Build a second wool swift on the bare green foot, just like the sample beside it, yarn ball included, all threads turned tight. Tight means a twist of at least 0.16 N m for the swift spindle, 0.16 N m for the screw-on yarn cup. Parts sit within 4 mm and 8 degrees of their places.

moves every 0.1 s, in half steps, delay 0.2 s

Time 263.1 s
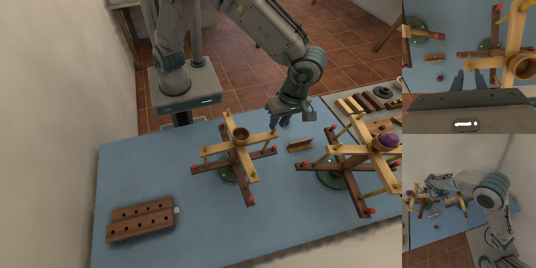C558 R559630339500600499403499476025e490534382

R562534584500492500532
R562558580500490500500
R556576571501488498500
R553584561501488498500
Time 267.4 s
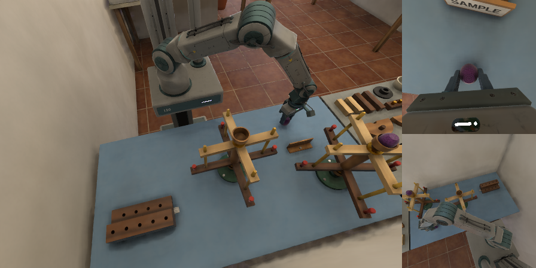C558 R599693389501600500412501452041e537571387

R436416455
R436410455e424428481
R436410455e422432484
R437410454e420436490
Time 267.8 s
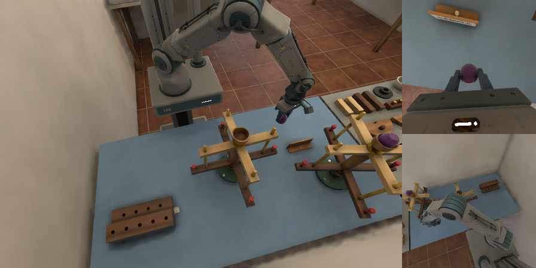C558 R587677381501600500412501452041e526558384

R440410453e420442498
R443410453499500502500e421446503
R441410451
R440412449
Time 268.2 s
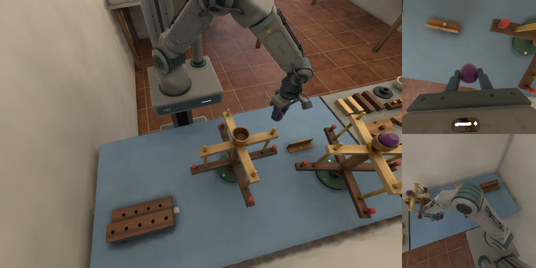C558 R573656370501600500412501452041e505542383

R439412448
R438416445
R437420444
R433424441
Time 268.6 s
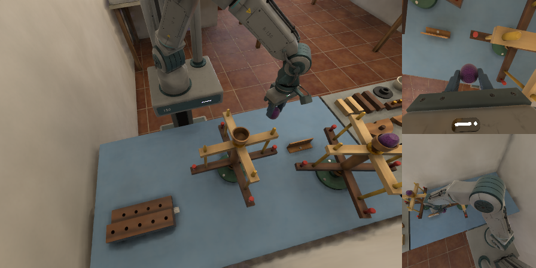C558 R561639359501600500412501452041e491533386

R430426439
R428432435
R424440433
R421452431
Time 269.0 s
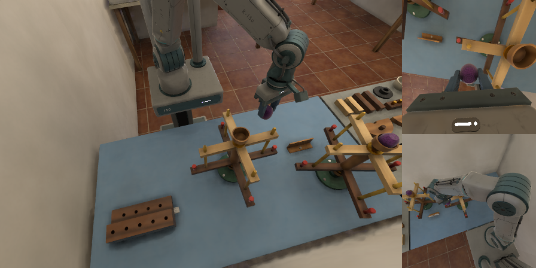C558 R548624347501600500412501452041e480528391

R422462434
R432480443
R447496453
R463516469
